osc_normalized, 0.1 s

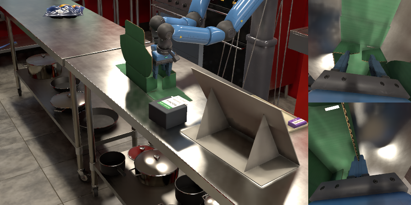R 541 6 1034, -4 24 -97, -100 7 6, 3. L 626 114 1055, -4 -20 -98, 100 -8 -2, 58. Base. Camera 1586 1641 1801, -46 -77 -44, -86 52 0

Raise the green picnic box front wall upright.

[0.002, -0.001, 0.014, 0.000, 0.000, 0.000, 0.17, 0.000, -0.001, -0.010, 0.000, 0.000, 0.000, -0.23, 0.000, 0.000, 0.000]
